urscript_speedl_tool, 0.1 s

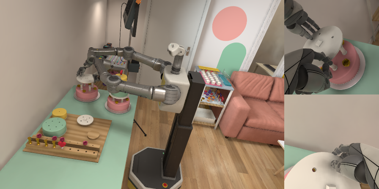R -427 823 1604, 16 99 -7, -85 17 49, 28, tips 26 88 116, 33 128 125, 6 137 133, -21 129 126. L -272 822 1512, 13 99 -8, 85 -15 -51, 0, tips 27 -86 102, 31 -118 131, 5 -44 71, -11 -41 64. Base. Camera 1027, 7 50 86, 99 -15 0

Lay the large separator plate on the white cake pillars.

speedl(in_tool([-0.010, 0.001, 0.000, 0.00, 0.00, 0.00]), a=5) # right
rq_move(223) # right
set_thumb([0.000, 0.000, 0.000]) # right
set_index([0.000, 0.000, 0.000]) # right
set_middle([0.000, 0.000, 0.000]) # right
set_ring([0.000, 0.000, 0.000]) # right
speedl(in_tool([0.010, -0.001, 0.000, 0.00, 0.00, 0.00]), a=5) # left
rq_move(255) # left
set_thumb([0.000, 0.000, 0.000]) # left
set_index([0.000, 0.000, 0.000]) # left
set_middle([0.000, 0.000, 0.000]) # left
set_ring([0.000, 0.000, 0.000]) # left
set_base([0.000, 0.000, 0.00])
